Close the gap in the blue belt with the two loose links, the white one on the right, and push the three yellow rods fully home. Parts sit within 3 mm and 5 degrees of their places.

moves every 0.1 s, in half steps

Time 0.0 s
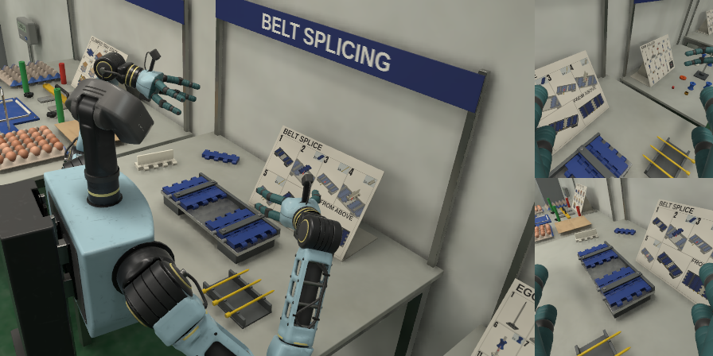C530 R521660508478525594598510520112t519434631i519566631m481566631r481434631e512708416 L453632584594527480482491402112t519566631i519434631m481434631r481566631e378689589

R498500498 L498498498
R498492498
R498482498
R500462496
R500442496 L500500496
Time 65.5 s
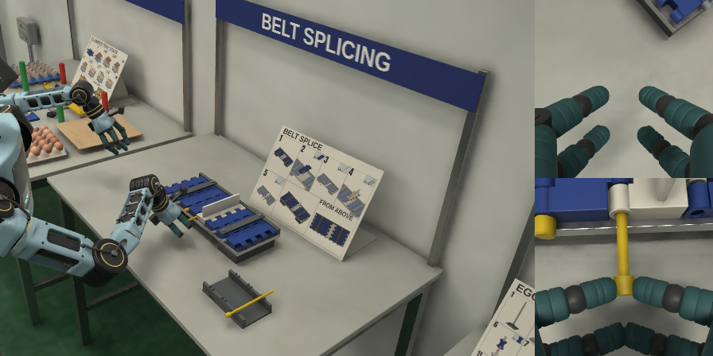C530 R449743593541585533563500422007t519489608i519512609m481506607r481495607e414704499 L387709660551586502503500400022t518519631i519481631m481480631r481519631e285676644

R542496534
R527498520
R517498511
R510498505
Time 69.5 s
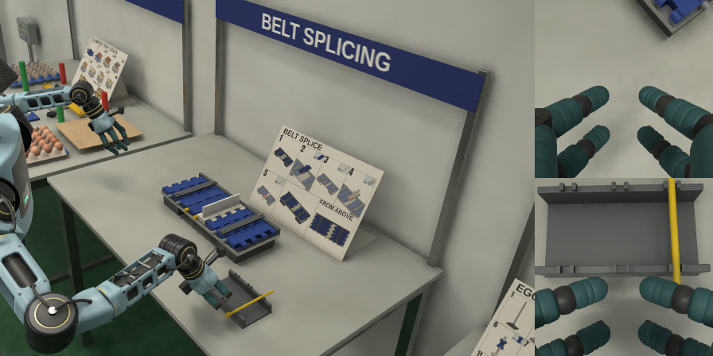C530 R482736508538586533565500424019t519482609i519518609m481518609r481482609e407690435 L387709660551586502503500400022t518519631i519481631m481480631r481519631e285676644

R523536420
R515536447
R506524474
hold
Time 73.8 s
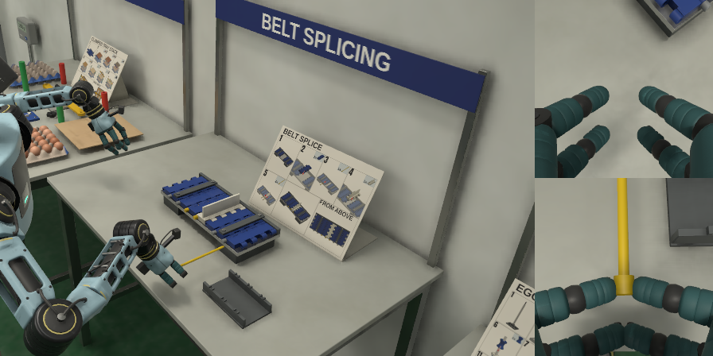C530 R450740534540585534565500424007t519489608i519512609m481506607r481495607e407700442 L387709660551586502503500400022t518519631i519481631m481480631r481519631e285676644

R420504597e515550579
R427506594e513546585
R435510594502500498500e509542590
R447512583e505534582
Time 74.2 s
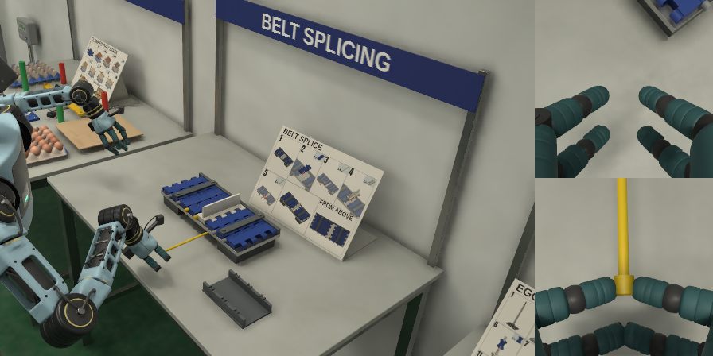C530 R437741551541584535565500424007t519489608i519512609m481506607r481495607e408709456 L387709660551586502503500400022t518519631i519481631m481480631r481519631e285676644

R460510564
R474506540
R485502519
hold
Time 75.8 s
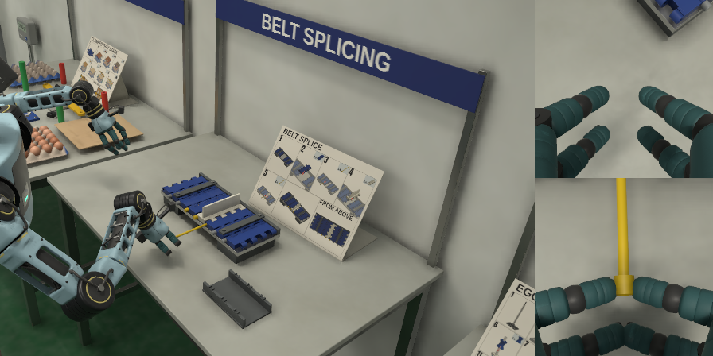C530 R444743571541585534564500423007t519489608i519512609m481506607r481495607e412711476 L387709660551586502503500400022t518519631i519481631m481480631r481519631e285676644

R567496556e522476561
R569496556e518476565
R570496558e514472567
R567496556
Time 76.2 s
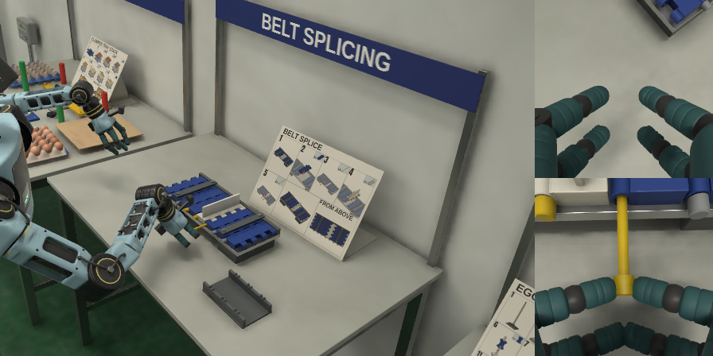C530 R456743581540585533564500423007t519489608i519512609m481506607r481495607e415707487 L387709660551586502503500400022t518519631i519481631m481480631r481519631e285676644

R559496547
R546498535
R529498522
R517498513
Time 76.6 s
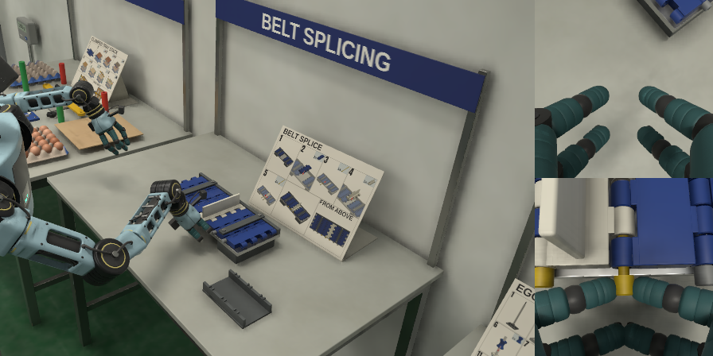C530 R463743588541585534564500423007t519489608i519512609m481506607r481495607e416703496 L387709660551586502503500400022t518519631i519481631m481480631r481519631e285676644

R510498507t500505497i500490493
R506498504
R504498502
hold
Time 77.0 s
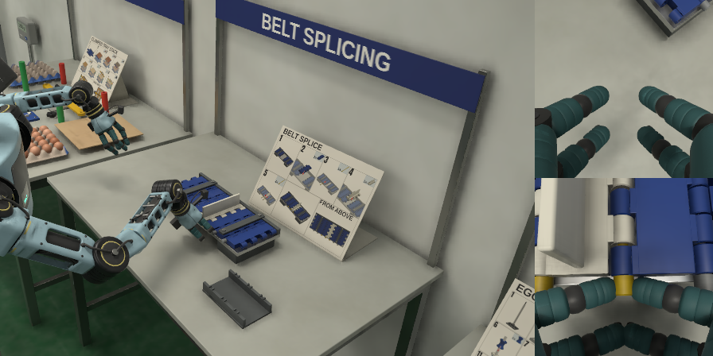C530 R464743588541585534564500423007t519489608i519512608m481506607r481495607e416702498 L387709660551586502503500400022t518519631i519481631m481480631r481519631e285676644

hold
Rt500504498i500493496m500495497r500505497
R502498500t500501499i500498499m500498499r500502499
Rt500499500i500501500m500501500r500499500
Rt500497500i500503500m500503500r500497500
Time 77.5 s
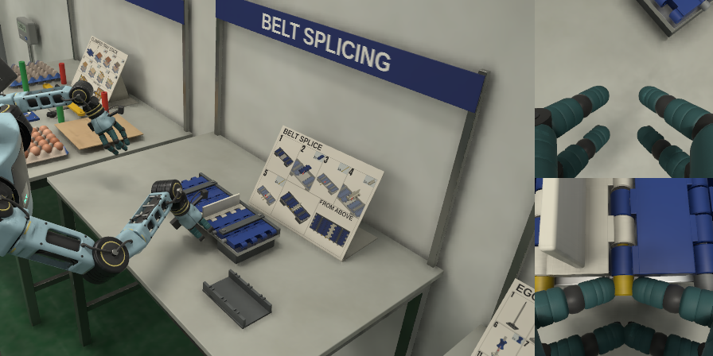C530 R464743588541585534564500423009t519488609i519512608m481506608r481494608e416702498 L387709660551586502503500400022t518519631i519481631m481480631r481519631e285676644

Rt500495500i500505500m500505499r500495499
R502498498t500492500i500509501m500511500r500489500
R496490494t500491501i500510502m500510501r500490501
R489480489t500492501i500510502r500492501
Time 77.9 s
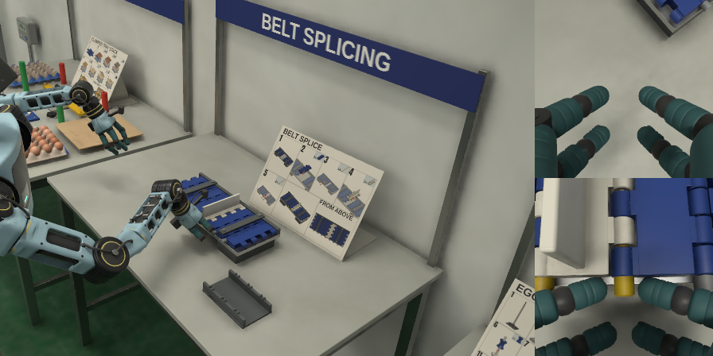C530 R464742588541584534564500423022t519480608i519518608m481515608r481485608e416702497 L387709660551586502503500400022t518519631i519481631m481480631r481519631e285676644

R483474485t500496501i500508502m500504501r500496501
R479470481t500496500i500506501m500508501r500492501
R477464479t500487509i500516512m500520511r500480511
R475456479t500488510i500512510m500519511r500481511
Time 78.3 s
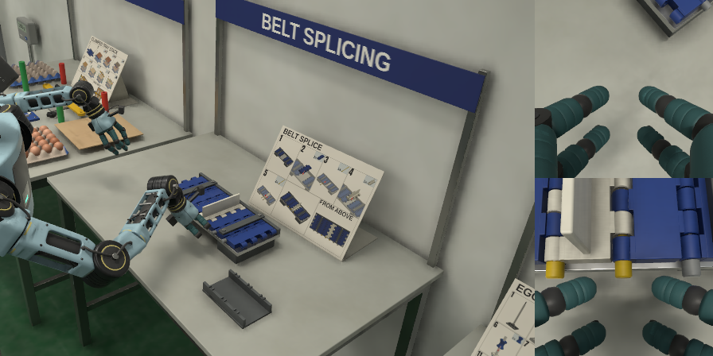C530 R461737586541584534564500423038t519473611i519527612m481524611r481476611e416703494 L387709660551586502503500400022t518519631i519481631m481480631r481519631e285676644

R466434472i500511508e515488477
R456410463t500495504i500504503
R447392455
R445390453
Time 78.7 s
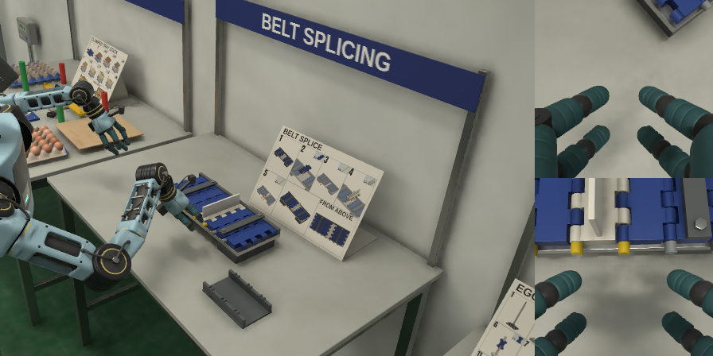C530 R454724580541584535564500423059t519463620i519538620m481538620r481462620e419701489 L387709660551586502503500400022t518519631i519481631m481480631r481519631e285676644

R454408461
R466434470
R481464483
hold
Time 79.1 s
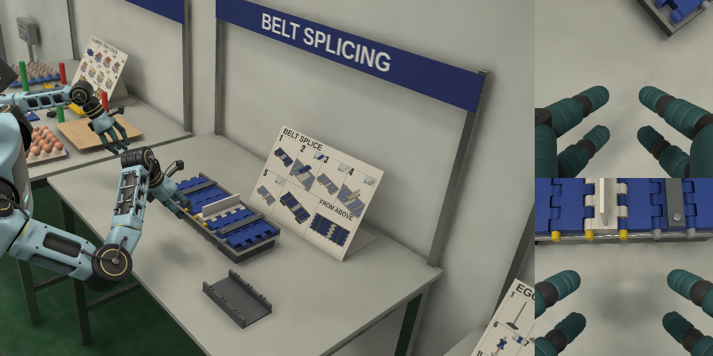C530 R448711575541584535564500423060t519462620i519538620m481538620r481462620e420699487 L387709660551586502503500400022t518519631i519481631m481480631r481519631e285676644

R498494496
hold
hold
hold
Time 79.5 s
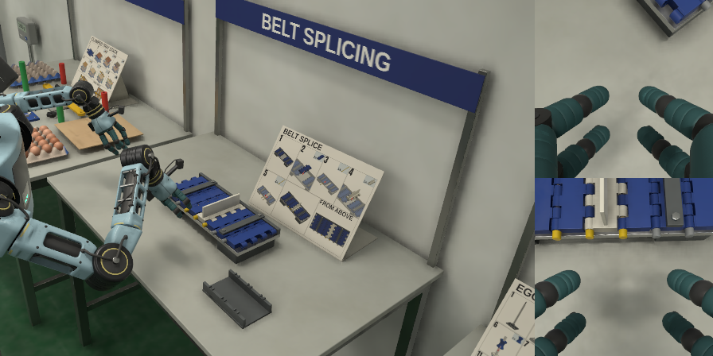C530 R448711574541585534564500423060t519462620i519538620m481538620r481462620e421699487 L387709660551586502503500400022t518519631i519481631m481480631r481519631e285676644

hold
hold
hold
hold
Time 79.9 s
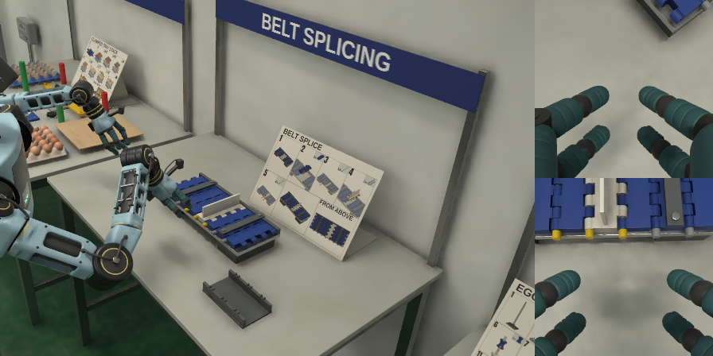C530 R448711574541585534564500423060t519462620i519538620m481538620r481462620e421699487 L387709660551586502503500400022t518519631i519481631m481480631r481519631e285676644

hold
hold
hold
hold
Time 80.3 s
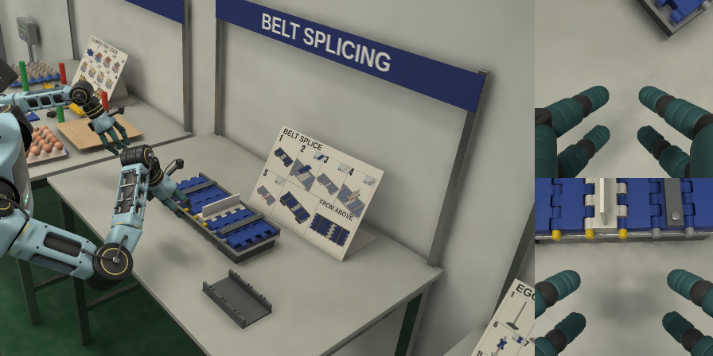C530 R448711574541585534564500423060t519462620i519538620m481538620r481462620e421699487 L387709660551586502503500400022t518519631i519481631m481480631r481519631e285676644

done
